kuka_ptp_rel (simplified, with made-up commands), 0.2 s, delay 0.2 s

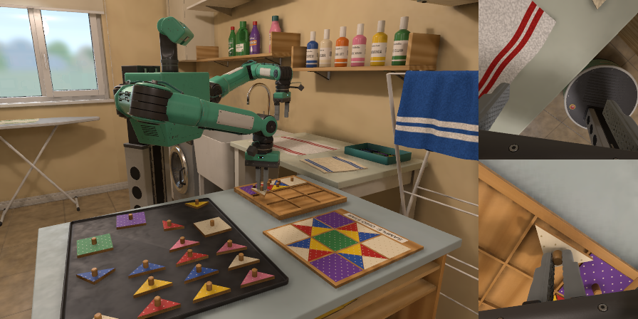R joints 95 37 -106 103 -89 76 141, 572 -158 64, -1 0 -100, -97 -25 1, 11. L joints -9 105 17 127 106 -87 40, 406 412 222, 0 0 -100, 0 -100 0, 110. Torso joints 640. Base. Camera 1021 -1093 439, -48 84 -26, 87 50 -1

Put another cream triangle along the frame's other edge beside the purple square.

R: PTP_REL {A1 -1.05, A2 -0.31, A3 -0.38, A4 -0.46, A5 -0.94, A6 -0.83, A7 0.57}
R: GRIP(0.0)
L: PTP_REL {A1 0.08, A2 -0.07, A3 -0.03, A4 0.05, A5 -0.03, A6 -0.05, A7 0.03}
